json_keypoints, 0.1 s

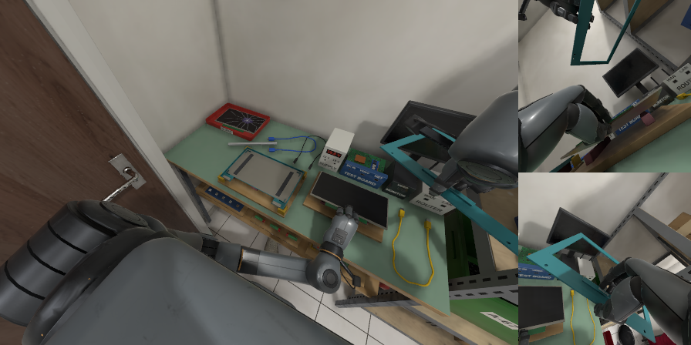R 463 -211 317, 13 -12 -99, 74 -65 17, 27, tips 17 26 123, 26 69 125, 6 70 124, -14 43 57. L 482 -117 57, 88 -5 -48, -48 3 -88, 0, tips 16 -40 122, 24 -53 123, 6 -55 124, -13 -40 61. Base. Camera 118 34 605, 56 28 -78, 46 -89 0
{"right": {"points": [447.5, -196.5, 434.8, 445.1, -195.3, 312.5, 479.9, -226.1, 320.6], "thumb": [16.7, 25.7, 123.4], "index": [25.5, 69.2, 124.8], "middle": [5.6, 69.6, 124.3], "ring": [-13.6, 42.9, 56.8]}, "left": {"points": [376.5, -110.6, 114.9, 476.8, -116.3, 48.6, 486.4, -116.8, 66.1], "thumb": [16.3, -39.6, 122.2], "index": [24.1, -53.2, 123.5], "middle": [5.6, -55.0, 124.2], "ring": [-13.2, -40.4, 61.2]}, "base": [0.0, 0.0, 0.000]}

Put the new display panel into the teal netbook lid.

{"right": {"points": [447.2, -196.4, 435.0, 450.6, -200.3, 314.1, 474.2, -221.1, 319.7], "thumb": [18.4, 43.0, 119.1], "index": [24.6, 59.5, 122.5], "middle": [5.6, 60.0, 121.4], "ring": [-13.5, 42.9, 56.7]}, "left": {"points": [383.1, -110.9, 143.9, 485.5, -116.8, 80.7, 494.5, -117.2, 98.6], "thumb": [23.0, -74.7, 102.3], "index": [22.3, -35.8, 115.3], "middle": [5.6, -36.7, 113.5], "ring": [-13.2, -40.4, 59.2]}}
